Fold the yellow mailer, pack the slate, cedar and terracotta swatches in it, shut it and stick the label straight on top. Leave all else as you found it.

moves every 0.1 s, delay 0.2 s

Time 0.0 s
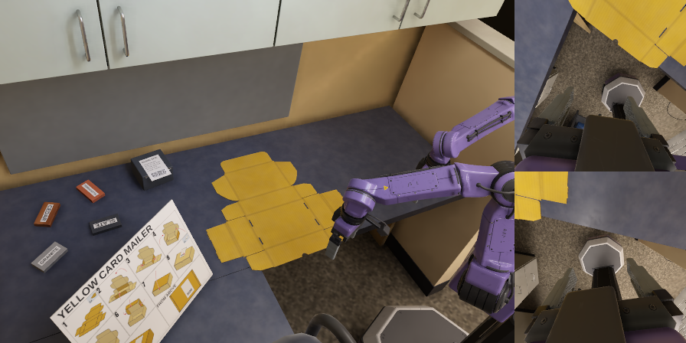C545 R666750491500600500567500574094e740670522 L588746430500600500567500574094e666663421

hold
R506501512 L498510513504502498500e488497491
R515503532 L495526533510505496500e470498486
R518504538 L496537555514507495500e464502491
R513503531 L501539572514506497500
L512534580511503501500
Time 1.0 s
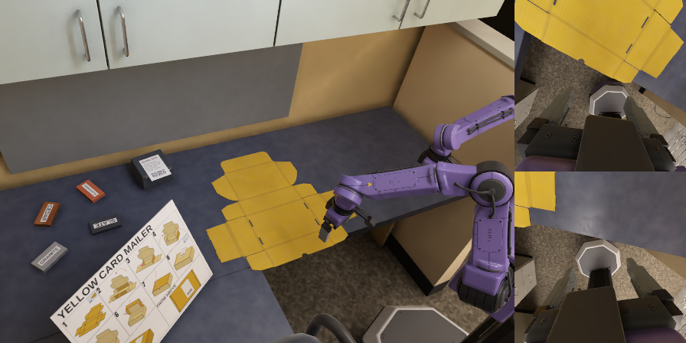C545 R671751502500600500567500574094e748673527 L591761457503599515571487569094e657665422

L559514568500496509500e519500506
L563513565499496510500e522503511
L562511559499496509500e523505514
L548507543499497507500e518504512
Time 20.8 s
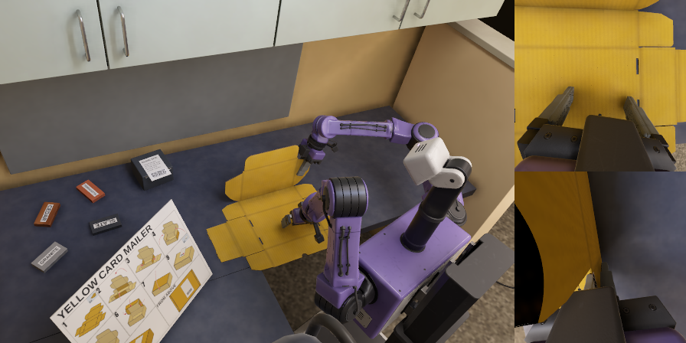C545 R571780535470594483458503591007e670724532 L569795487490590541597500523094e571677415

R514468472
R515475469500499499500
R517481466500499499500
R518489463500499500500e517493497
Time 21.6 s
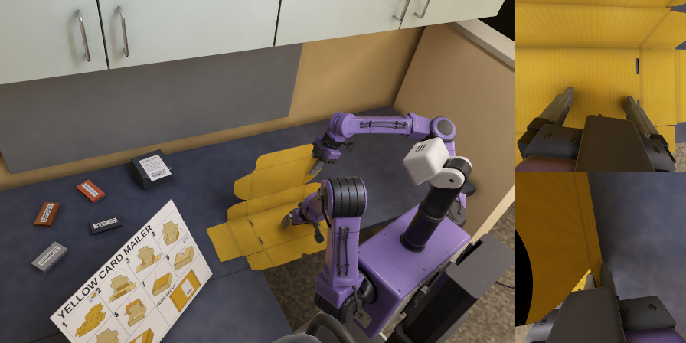C545 R578763520468594488459497591007e680714529 L569795487490590542597500523094e571677415

R517521467503500501500 L499506501
R516527470504500501500 L499505501
R514530474504500502500e506504501 L499504501
R510527482e503506502
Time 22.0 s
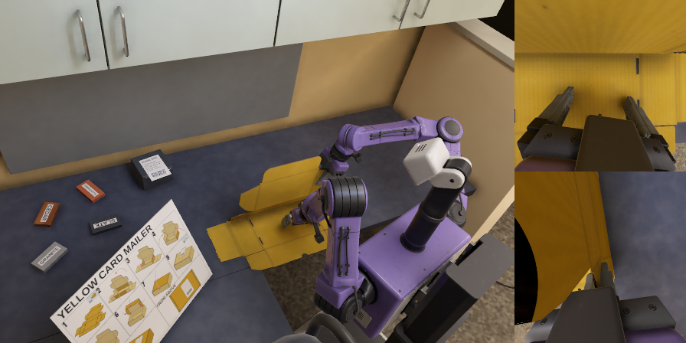C545 R584766507466594492459492591007e685713528 L569795487490590542597500523094e571677415

R507524490e500508503
R504524495498499498500e497509504
R502525498
R501526499
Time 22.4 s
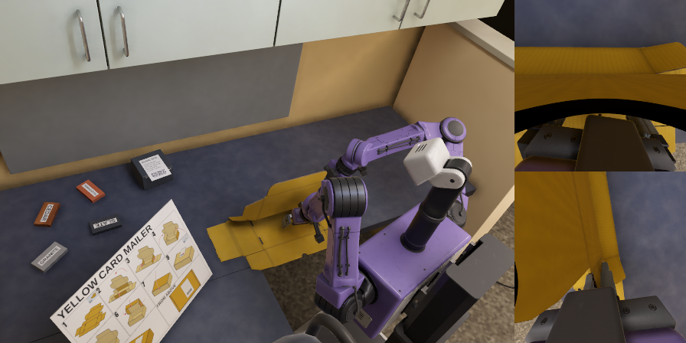C545 R587770501462592499460484590008e687713528 L569795487490590542597500523094e571677415

R501527500
hold
R500521500
hold
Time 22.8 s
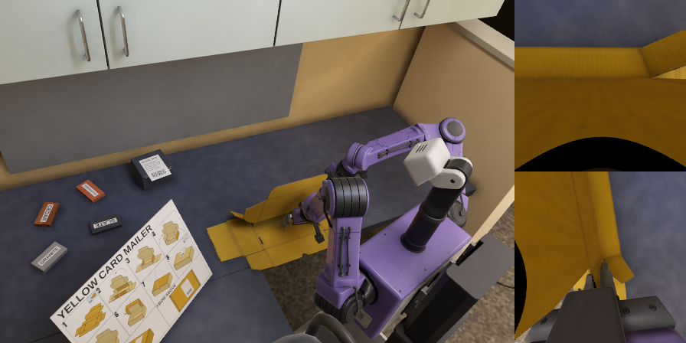C545 R587773500462592500460483590007e687714528 L569795487490590542597501523094e571677415

hold
hold
hold
hold
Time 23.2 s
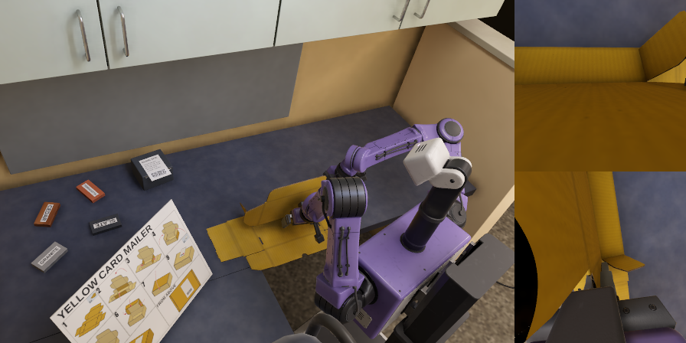C545 R587776500464593498459486590007e686715529 L569795487490590542597500523094e571677415

hold
R500498502
R499487504499500500500
R495474511504500502500 L499506501
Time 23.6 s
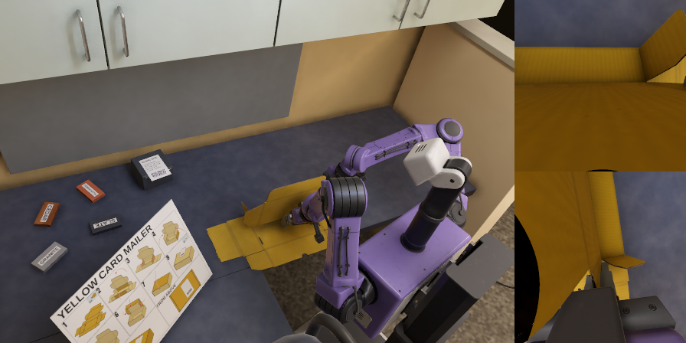C545 R587776500464593498459486590007e686715529 L569795487490590542597500523094e571677415

R491465520511500505500
R485466531515499508500e503491495 L498507501
R481473540514499507500e500497498
R481483540502500501500e494504503
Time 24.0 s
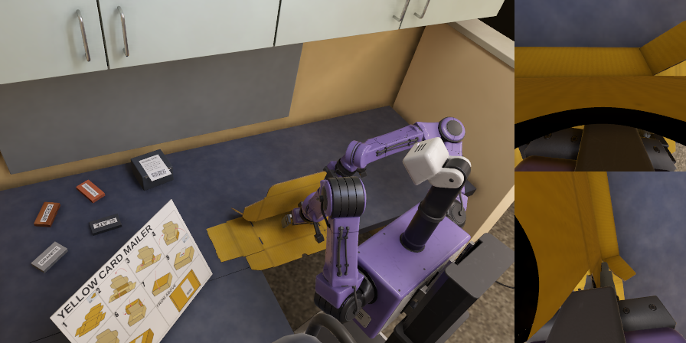C545 R586771502462593501459482590007e686712528 L569795487490591541597500523094e570677415

R483490536487500494500
R486494530475501488500
R488495525470501486528
R491495519475500488500
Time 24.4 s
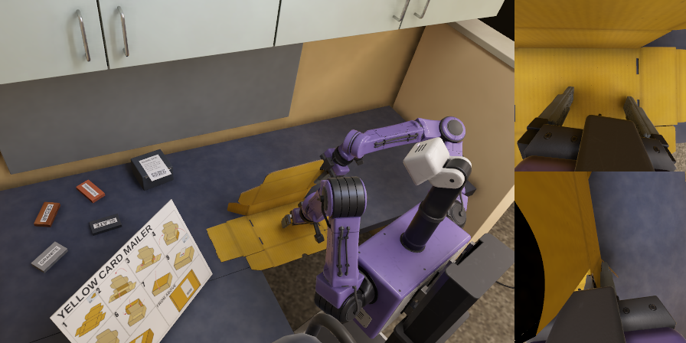C545 R582764513460591506459476588006e685712528 L569795487490591541597500523094e570677415

R496496514482500492500
R515502516
R535507522496500499495e533515504
R548515530498502501500e550521503
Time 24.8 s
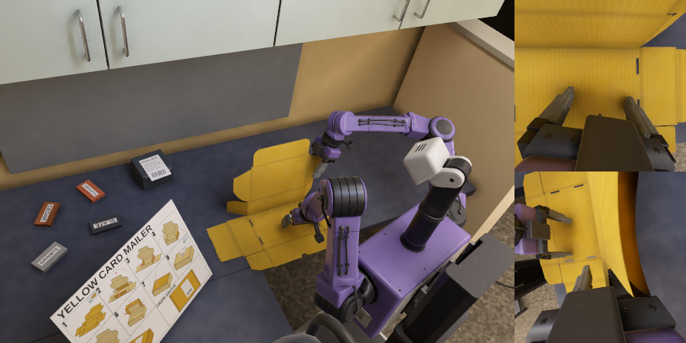C545 R579763519471594482458504591034e678714529 L569795487490591541597500523094e570677415

R548523535498503503485e552527502
R535535538496506506500e545531501
R519544540495508508493e533533502
R500550539495508508500
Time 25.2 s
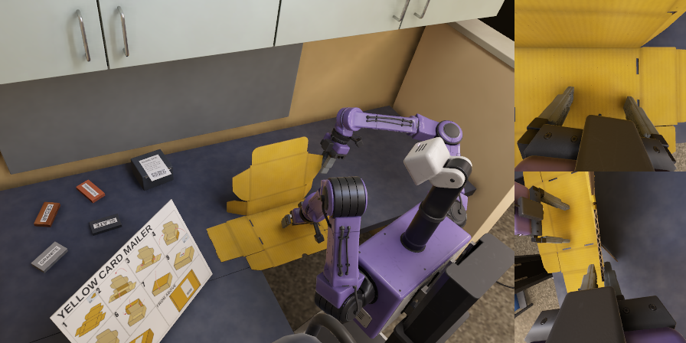C545 R591766526471593477459510591014e689719530 L569795487490591541597500523094e570677415

R484551535495507508495
R468547521493506509500
R457540503490507513500
R456530479485508517500
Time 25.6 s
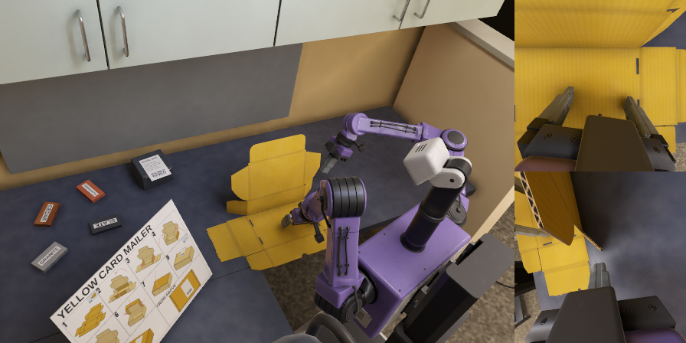C545 R594779538462589474465512593000e696728531 L569795487490591541597500523094e570677415

R461520463483508520500
R473511465486506517500
hold
hold
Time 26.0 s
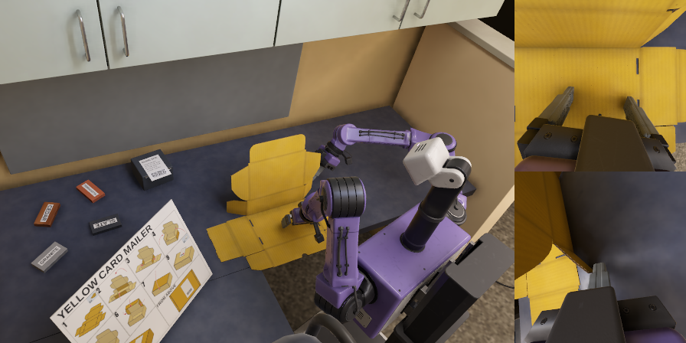C545 R584789537450581468469517593000e691735533 L569795487490591541597500523094e570677415

L499507502
hold
hold
R499500501
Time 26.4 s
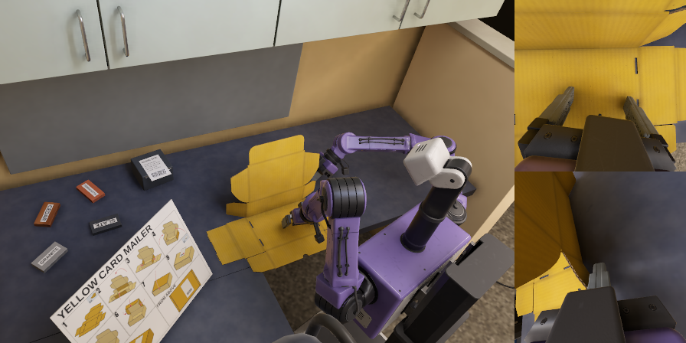C545 R579791530439571464470522593000e693738533 L569795486490591541597500523093e570677415

hold
hold
R498501501
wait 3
R512502495504500502500e519505496
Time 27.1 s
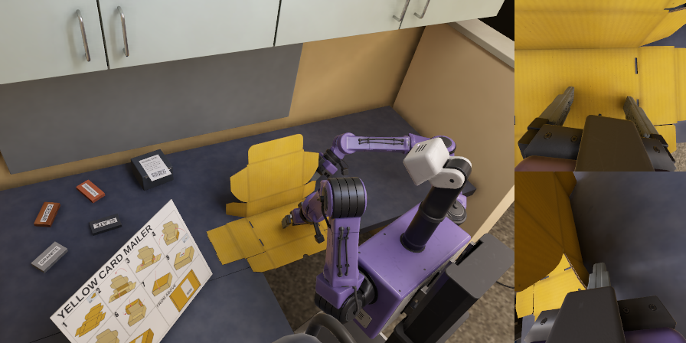C545 R578791530439570464470522593000e693738533 L569795486490591541597500523093e570677415

R525502488508500504500
R532503478513501506500
R530502469517501508500
R519502460519500509500
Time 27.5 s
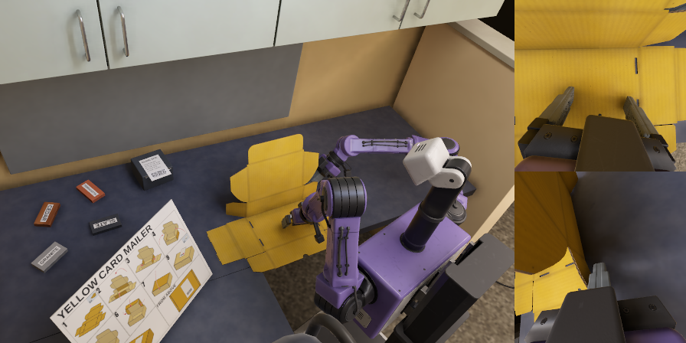C545 R582791528437571467470517594000e696739533 L569795486490591541597500523093e570677415

R508502455521500510500
R495502454521499510500
R483501455520499510500e486498506
R470500462516499509500
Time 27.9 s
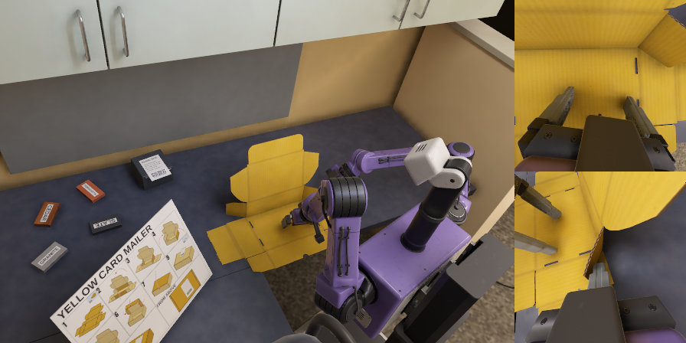C545 R588792516431570482471495595000e708738528 L569795486490591541597500523093e570677415

R460500471512499507500
R453500485
R454501498
R476502500
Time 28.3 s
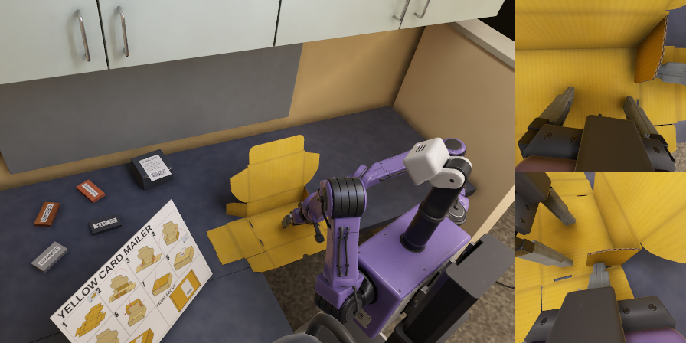C545 R580792505426567493471477593000e701738531 L569795486490591541597500523093e570677415

R504503497
R528503499
R539504506498500499500
R539505518493500497500
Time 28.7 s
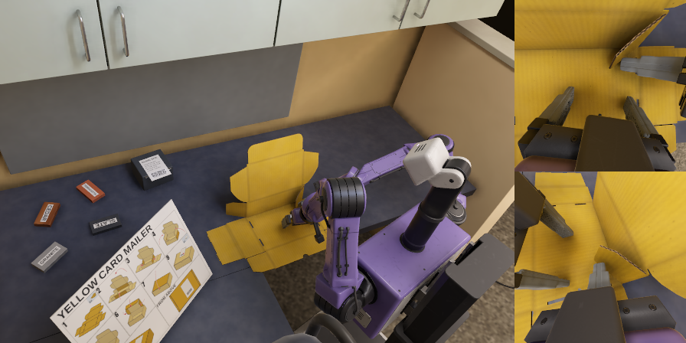C545 R572792504425566494471475592000e691737534 L569795486490591541597500523093e570677415

R534505525488500494500
R523504523489500495500
R512502515492500496500
hold
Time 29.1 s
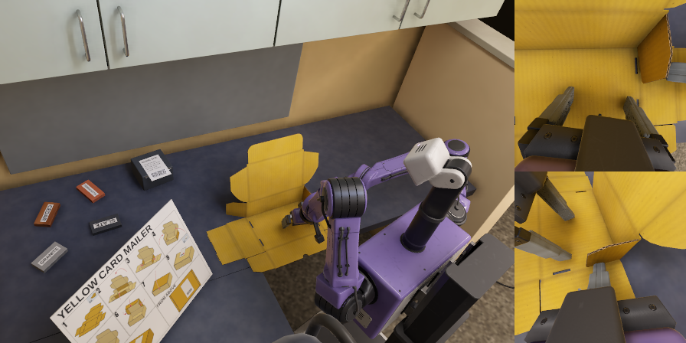C545 R585793508427568490470482594000e704737530 L569795486490591541597500523093e570677415

hold
hold
hold
R503498502496511494500 L499505501
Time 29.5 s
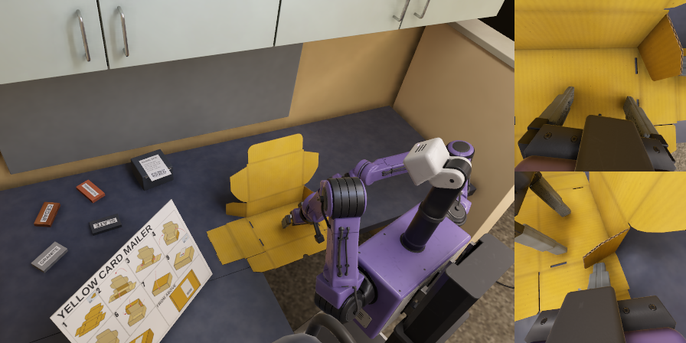C545 R587794510428569487470487594000e708737528 L569795486490591541597500523093e570677415

R507495502492522488500e494491501 L499504501
R511492502489532482500e490485503
R512491502488537480500
R511492504487538479500
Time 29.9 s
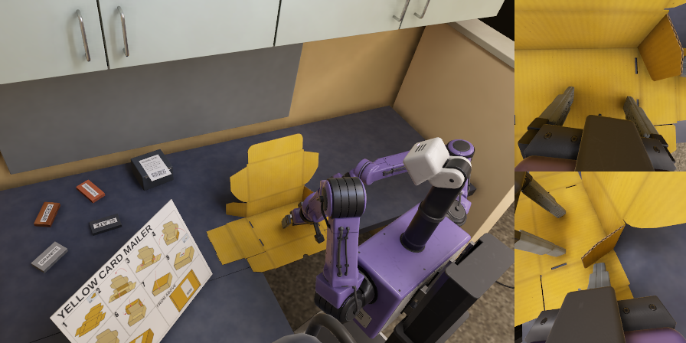C545 R589793511432573492481493598000e707736528 L569795486490591541597500523093e570677414

R510492505487539479500
R510493505487539478500
R511493504487539478500
R511493503487539478500e466466498
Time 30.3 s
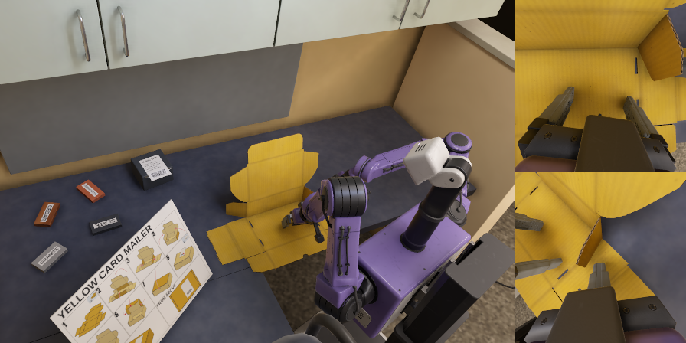C545 R592790511448585504520507598000e702730530 L569795486490591541597500523093e571677415

R511493502488537479500e470469497
R511494503491527484500 L501504503
R510496504 L504504504
R510499505 L507504506
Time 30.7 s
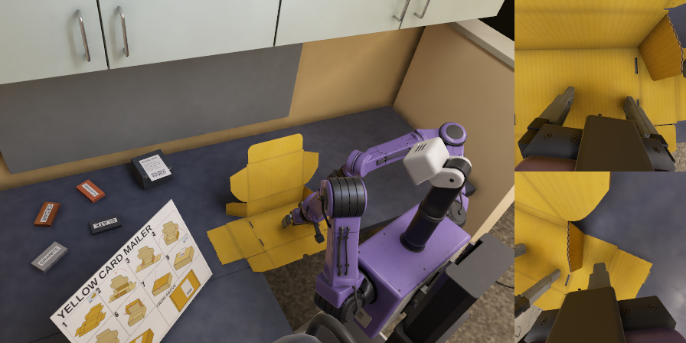C545 R596788512470595508558511581000e692720530 L569795486490591541597500523093e570677415

R509500506 L510504507
R509501507 L511504507
R509501507 L510504507
R509501506 L510504507
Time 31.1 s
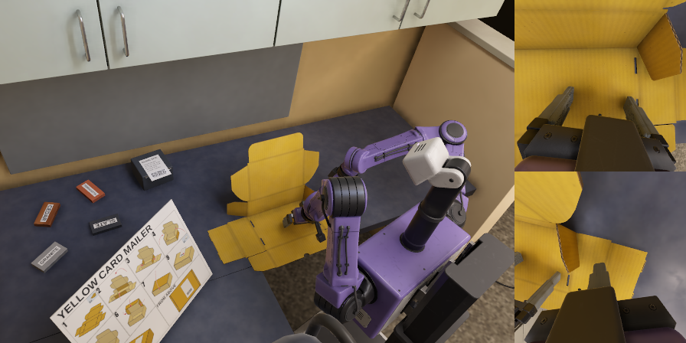C545 R599787513477597508566510575000e691717529 L571795487490591541597500523094e571677415

R509501506 L510504507
R509501506 L510504507
R509500507 L510504507
R509500507 L510504507
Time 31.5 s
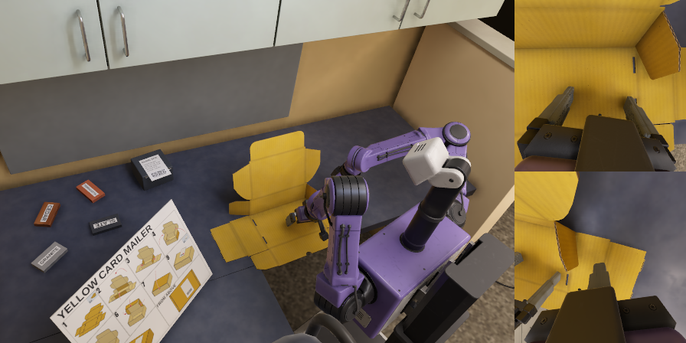C545 R601787515477597507566510575000e694718528 L573795489490591541597500523094e573678417

R509500507 L510504507
R509501506 L511504507
R509501506 L510504508
R509501506 L510504507
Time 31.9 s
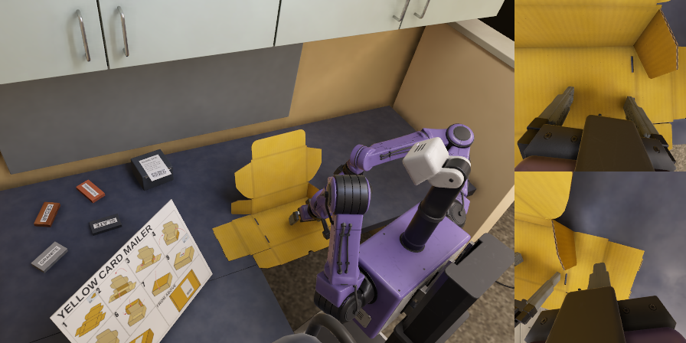C545 R604787517477597507565510575000e698719528 L576795491490591541597500523094e574678418

R509501506 L510504507
R509501507 L510504507
R509501507 L510504507e503504507
R510500507 L510504507e501504508
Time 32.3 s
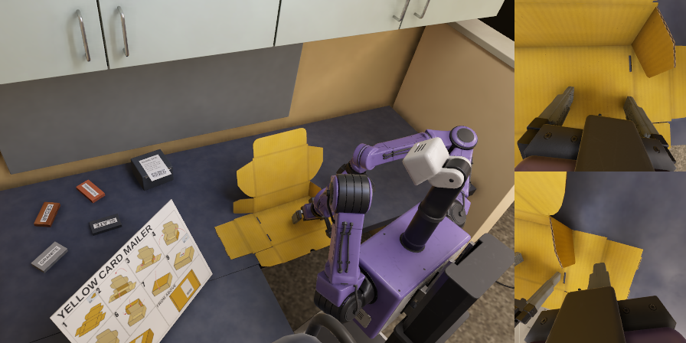C545 R607787518477597507566510575000e701721527 L579795492490591541597500523094e575679419

R509500506 L510504507e499504508
R509500506 L510504507e499504508
R509500505 L510504507e499505508
R509501506 L510504508e499505509
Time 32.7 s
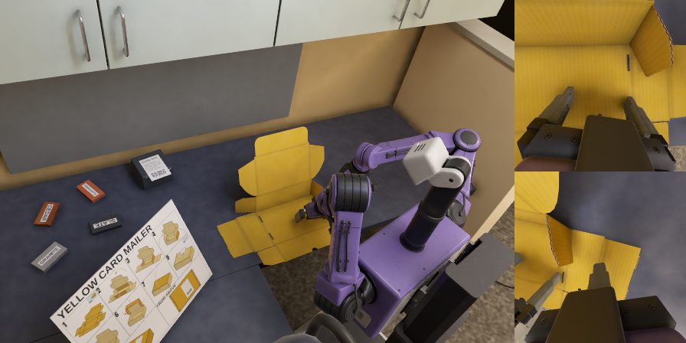C545 R610787520477597507566510575000e705723526 L582795494490591541597500523094e575679420

R509501506 L510504508e499505508
R509501506 L510504508e498505509
R509501506 L509504507e498505508
L507504505
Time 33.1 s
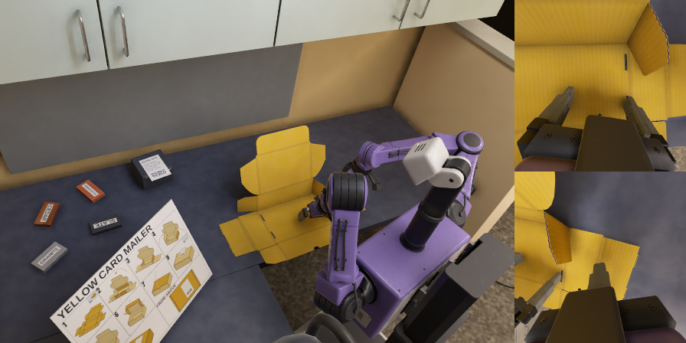C545 R612787521477597507566510575000e708724525 L585795495490591541597500523094e574680422

R504500503
hold
hold
hold
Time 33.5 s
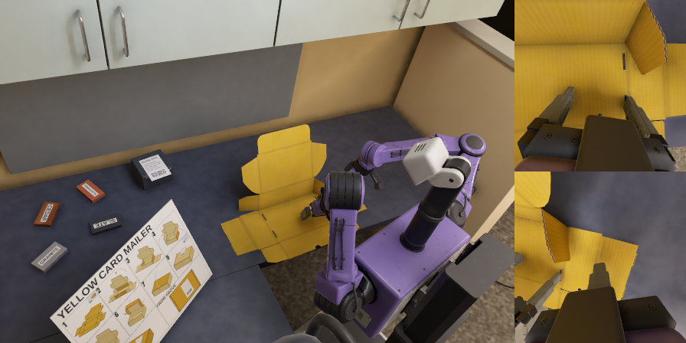C545 R615787523477597507566510575000e711726524 L587795497490591541597500523093e573681423

hold
hold
R501501501
hold
hold
R501500501
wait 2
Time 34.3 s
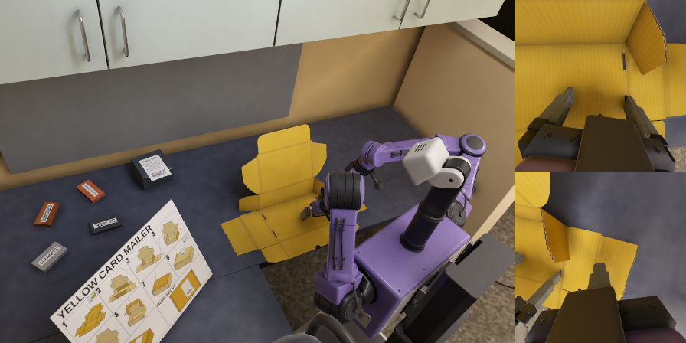C545 R615787523477597507566510575000e711726524 L587795497490591541597500523093e573681423

hold
L501498498e494500498
L501492496499499498469e479500494
L501484497495497489500e441509491
L497478499490494478460e408524488
L488481504487493470469e391542489
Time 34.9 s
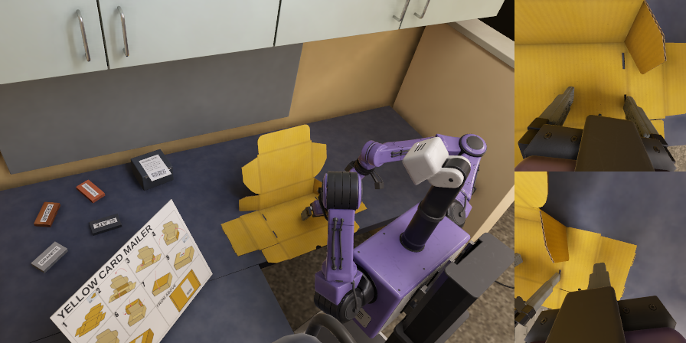C545 R615787523477597507566510575000e711726524 L587794496491591541597499523077e572681423

L477490509485493466460
L469497513484494465469
L467501514485494467500
L473501511489496476500
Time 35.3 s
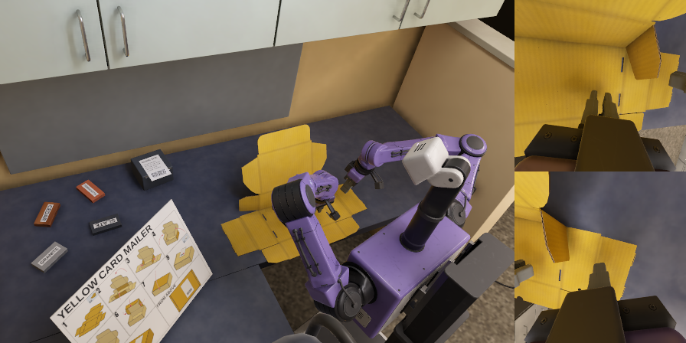C545 R615787523477597507566510575000e711726524 L584788498515595529592476532000e544690420

L484501506494497485500
hold
L499500501
hold
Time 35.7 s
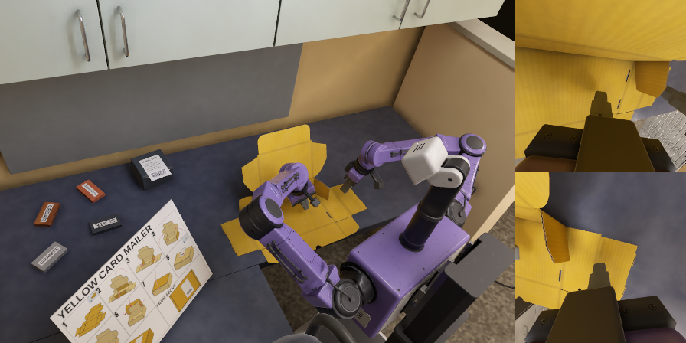C545 R615787523477597507566510575000e711726524 L577789501537591518582458539000e526706419

hold
B499500499
B491500493
B478500484
B469501476
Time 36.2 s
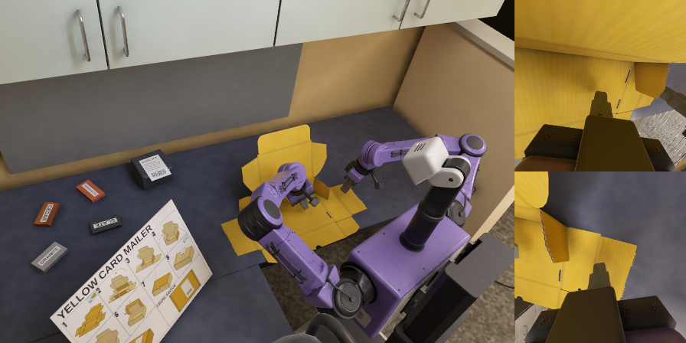C545 R615787523477597507566510575000e711726524 L577789501539590519581457540000e525708419

B472501475
B484501484
hold
hold
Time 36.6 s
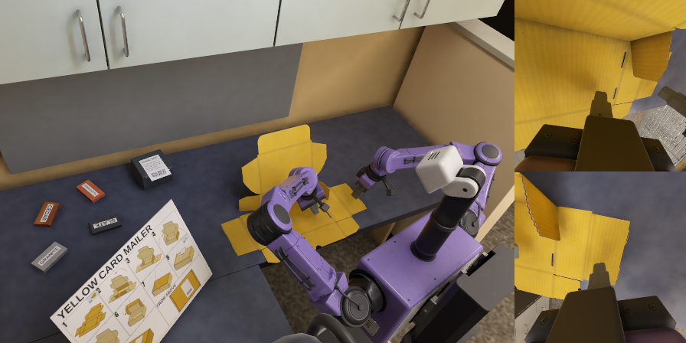C545 R627787515477597509569510572000e722726513 L587788495539590517583457536000e532708416

hold
hold
hold
hold
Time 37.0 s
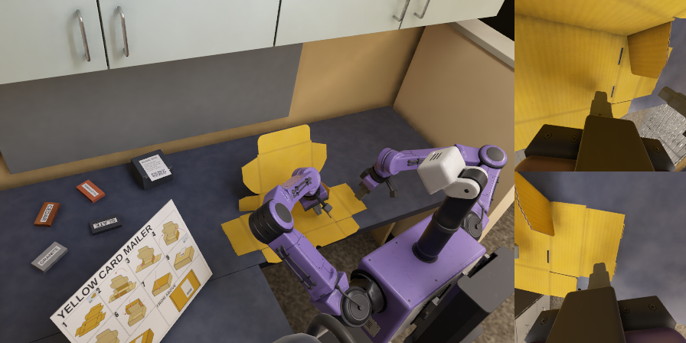C545 R628787515477597509570510571000e724726511 L588789496540590516583457535000e533708417

hold
R486500481498504498500 L488503502500499500500 B500500500
R474500462497508495500 L476506505500498500500
R464500444496511493500 L464510507500497500500
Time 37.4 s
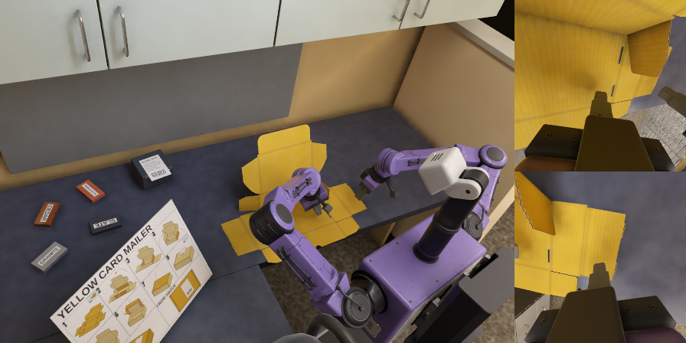C545 R628787515477597509570510571000e724726511 L588789496539590516583457536000e533708416

R462501435495512492500e425455509 L459512508500496500500
R464501431495512492500e422458502 L458512509500496500500
R467501428494513492500e420463495 L461511509500496501500
R466501428494513492500e418466487 L471511506
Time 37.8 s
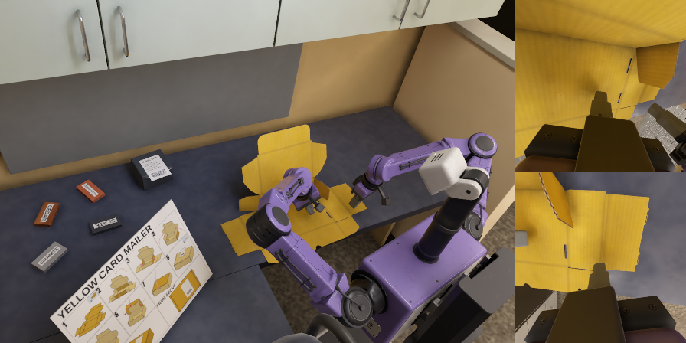C545 R619787502484598507576508564000e709715515 L580791497539590517582457537000e530710415

R464501428494513492500e418471480 L482510504
R463501429494513492500e420477475 L492510501
R464504431494512493500e424485472 L498509500
R468514442495511494500e433495475 L500509500
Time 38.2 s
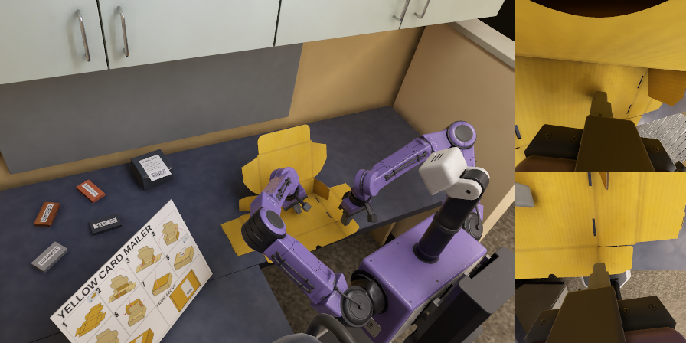C545 R608787482493600503585504553000e684704512 L570794500538591518581458540000e528714415

R473524455495508495500e443505480 L500511500
R481528473497506497500e460511489 L500511500
R488526489e475512496
R493518500e489510501
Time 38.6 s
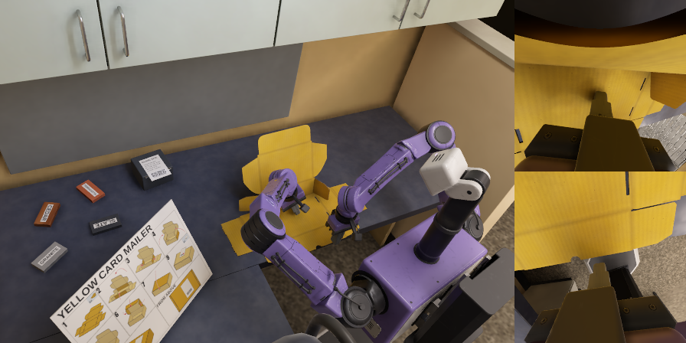C545 R598790463501600499591500542000e662700505 L570796500538591519581457540000e528714415

R495510505e496506503
R495505507e500504503 L500510499
R495502507e501503503
R495501508e501502502 L501510498
